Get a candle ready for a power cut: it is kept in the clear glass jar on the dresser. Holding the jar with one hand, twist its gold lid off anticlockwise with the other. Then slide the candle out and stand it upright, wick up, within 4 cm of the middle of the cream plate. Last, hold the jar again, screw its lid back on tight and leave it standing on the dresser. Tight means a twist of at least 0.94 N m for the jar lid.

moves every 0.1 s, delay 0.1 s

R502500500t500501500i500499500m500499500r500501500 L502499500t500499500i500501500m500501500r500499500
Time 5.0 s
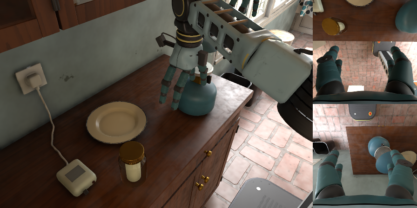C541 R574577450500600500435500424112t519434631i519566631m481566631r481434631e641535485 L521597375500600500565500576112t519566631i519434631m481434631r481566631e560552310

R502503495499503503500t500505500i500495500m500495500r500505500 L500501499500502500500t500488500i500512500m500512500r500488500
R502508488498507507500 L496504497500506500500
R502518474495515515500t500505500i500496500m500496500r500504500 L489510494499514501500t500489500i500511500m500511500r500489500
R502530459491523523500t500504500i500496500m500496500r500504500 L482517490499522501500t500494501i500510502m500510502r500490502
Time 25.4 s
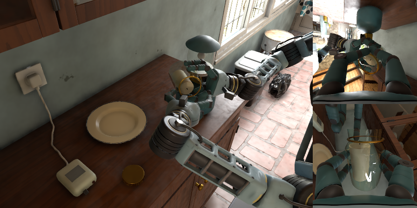C541 R526607401404478486520404518070t519459630i519545631m481545631r481459631e633619463 L527611381532531590405506532000t519515631i519504621m481449631r481551631e580617310

R507480495543510506500e486478511
R509473489561514509500e479468512
R510472483568515510500e476462508
R510475476570516511500e474460499
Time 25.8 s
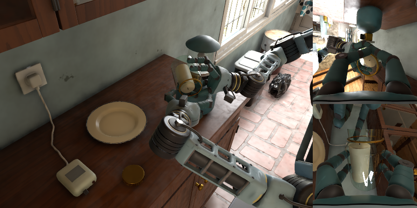C541 R527603400403478486524405483070t519459630i519545631m481545631r481459631e630614466 L527611381532531590405506532000t519516631i519506620m481449631r481551631e580617310

R510479472568515510500e475461492
R508486477550512507500e482471491
R506492486529507504500e489483493
hold
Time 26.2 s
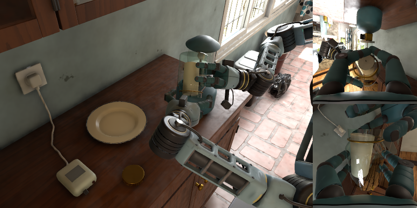C541 R529596392404477486525444421070t519459630i519545631m481545631r481459631e623602465 L527611381532531590405506532000t519516631i519506620m481449631r481551631e580617310

hold
R502494503 Lt499498500
R503489506 Lt499498499
R504485508 Lt498497499
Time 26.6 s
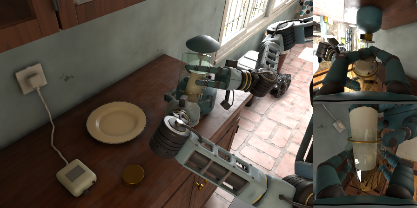C541 R530595391404478486523452415070t519459630i519545631m481545631r481459631e622601465 L527611381532531590405506532000t519516631i519506620m481449631r481551631e580617310

R504484509
R503488506 Lt500499500
hold
R502496502 Lt501500500
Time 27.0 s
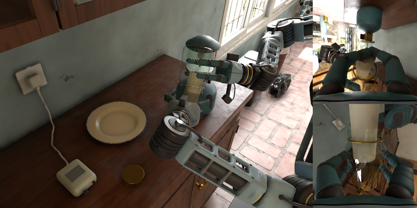C541 R531591393404478486523452415070t519459630i519545631m481545631r481459631e622599468 L527611381532531590405506532000t517515631i519506620m481449631r481551631e580617310

Lt501499500
Lt502499499
Rt500546486i500433464 Lt501498499
Lt501497499
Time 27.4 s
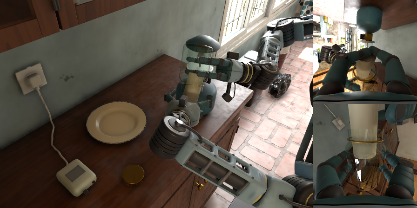C541 R531590394404478486523452415070t519459630i519545631m481545631r481459631e622599468 L527611381532531590405506532000t519516631i519506620m481449631r481551631e580617310

Lt499497499
Lt499500500m500511500r500489500
Lt499499500m500526500r500475500
Lt499499500m500523501r500477501
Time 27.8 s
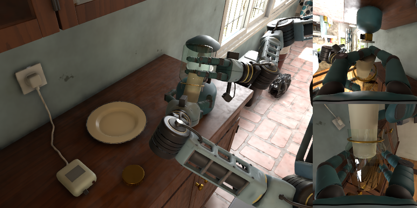C541 R531590394404478486523452415070t519459630i519545631m481545631r481459631e622599468 L527611381532531590405506532000t519516631i519506620m481451631r481549631e580617310

Lt498498500m500525498r500475498
Lm500522496r500478496
Lt498497499m500523493r500476493
Lm500524493r500476493
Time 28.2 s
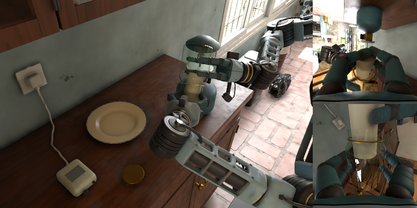C541 R531590394404478486523452415070t519459630i519545631m481545631r481459631e622599468 L527611381532531590405506532000t518516632i519506620m481473632r481528632e580617310

Lt500496498m500524492
Lt501496498
hold
Lt501498500
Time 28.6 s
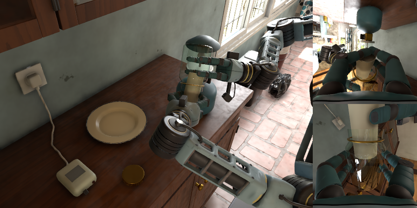C541 R531590394404478486523452415070t519459630i519545631m481545631r481459631e622599468 L527611381532531590405506532000t518515631i519506620m481473632r481527632e580617310

Lt501500500
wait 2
R502496502 L501502498
R502492504 L501507496
R503486508 L500514491
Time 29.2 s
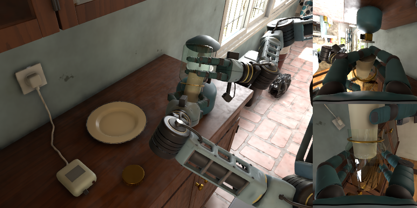C541 R531590394404478486523452415070t519459630i519545631m481545631r481459631e622599468 L527612381532531590405506532000t519516631i519506620m481473632r481527632e580617310

R505481511499499500500 L498520488500500501500
R507482512494498498500 L492523486500500507500
R508486511487496494500e505498513 L484525486499501517500
R511498506474492488500e509510510 L469524489497501533500
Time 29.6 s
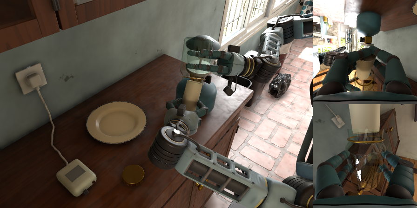C541 R531586397403478486524451416070t519459630i519545631m481545631r481459631e623598471 L526617377531531590405505532000t519516631i519506620m481473632r481527632e581618310

R514510502462489482500e514522507 L456523492494503548500
R517520499452487477500e518532503 L445521495491504561500
R518525497447488474500e521537500 L439520496489507567500
R518527496445489472500e523539496 L437519498486509570500
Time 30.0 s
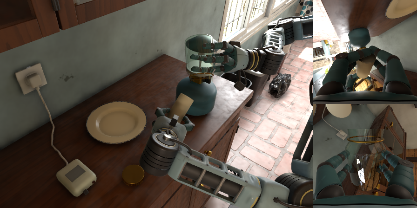C541 R535588398402489481520422441070t519459630i519545631m481545631r481459631e627603474 L513625374517545588412466535000t519516631i519506620m481473632r481527632e577617312

R518530495444491471500e524539492 L439518502484511570500
R516535493444492470500e526540488 L444514513483512570500
R514541491444494470500e528540484 L451509525484514569500
R512547489445495470500 L459504539485516569500
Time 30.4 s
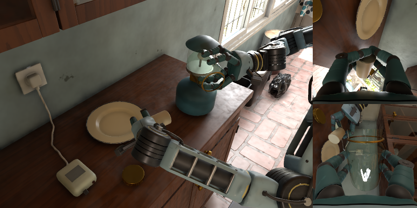C541 R540598396404506472494400498070t519459630i519545631m481545631r481459631e634615473 L493632375487559579461423551000t519516631i519506620m481473632r481527632e573617314

R511551487446496470500 L465500549485517568500
R510554486447497469500 L468498555483516567500
R510554485448497468500 L470496557481515566500
R509554486450498467500e523520482 L471496557479513565500
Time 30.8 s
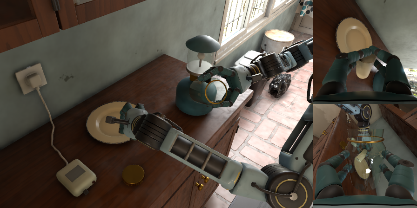C541 R543612393409516461466419547070t519459630i519545631m481545631r481459631e644627466 L481634386462554575521426564000t519516631i519506620m481473632r481527632e572621320

R509551487452499468500e518514486 L473496555479511562500
R508543489461500472500 L478496546481508552500
R506531492471500479500 L484496535485505539500
R504518495483500487500 L492497521491502524500
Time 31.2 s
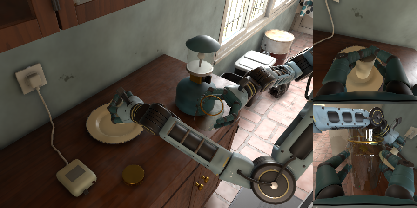C541 R545631387418523447443477579070t519459630i519545631m481545631r481459631e651633461 L469633405440535572570479569000t519516631i519506620m481473632r481527632e569624328

R503508497
hold
hold
hold
